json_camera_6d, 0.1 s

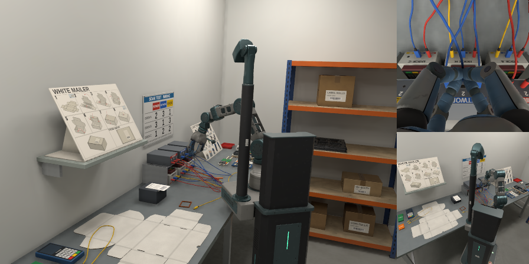R -34 139 2160, -36 88 31, -86 -19 -47, 4, tips 0 -9 156, 9 0 155, 0 15 159, -15 0 158. Base. Camera 731, 3 -98 -20
{"arm": {"position": [-0.034, 0.139, 2.160], "rotation": [0.357, 0.435, -0.827, -0.862, -0.187, -0.471], "gripper": 0.004, "thumb": [0.000, -0.009, 0.156], "index": [0.009, 0.000, 0.155], "middle": [0.000, 0.015, 0.159], "ring": [-0.015, 0.000, 0.158]}, "base": [0.000, 0.000, 0.000]}

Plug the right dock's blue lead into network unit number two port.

{"arm": {"position": [-0.041, 0.146, 2.162], "rotation": [0.362, 0.432, -0.826, -0.861, -0.186, -0.474], "gripper": 0.000, "thumb": [0.000, 0.012, 0.142], "index": [-0.022, 0.000, 0.131], "middle": [0.000, -0.024, 0.130], "ring": [0.024, 0.000, 0.129]}, "base": [0.000, 0.000, 0.000]}
